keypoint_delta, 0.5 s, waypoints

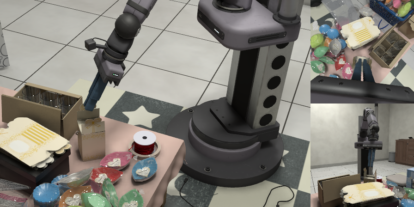R -150 902 1243, -39 91 -12, -30 -1 95, 7. Camera 1091, 3 58 81, 100 -5 0

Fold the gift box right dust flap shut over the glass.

R522430507523501429477499574
